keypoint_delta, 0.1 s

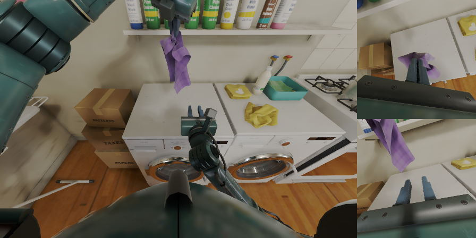R 63 301 356, -1 8 100, 100 1 1, 26. L -14 72 485, -2 78 63, 89 30 -35, 3. Base. Head 0 45. Camera 1359, 0 71 71, 100 0 0

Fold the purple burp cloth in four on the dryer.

R500500500 L508498501497499502503505495 B500500500
